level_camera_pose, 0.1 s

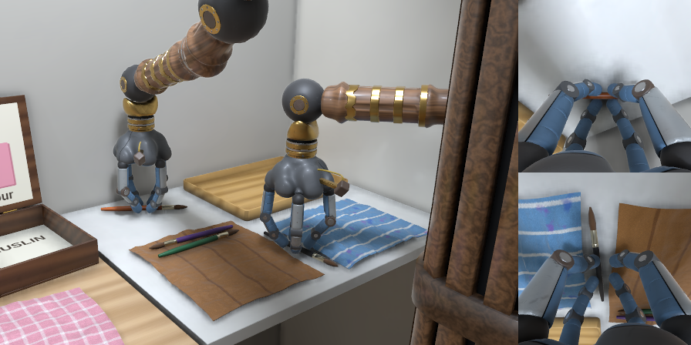R 89 485 1007, 0 100 0, -100 0 9, 29, tips 0 -24 179, 24 0 179, 0 24 178, -35 5 183. L -254 497 1206, 0 100 0, -59 0 -80, 21, tips 0 21 179, 20 1 180, 0 -20 180, -19 0 180. Camera 516, 1 32 95, 100 -3 0
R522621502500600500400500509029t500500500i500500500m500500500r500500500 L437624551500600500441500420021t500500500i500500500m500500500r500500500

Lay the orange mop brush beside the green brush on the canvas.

R523619502500600500400500509030t500499500r512494495 L436625551500600500441500420000t500481489i472499482m500527482r525500482
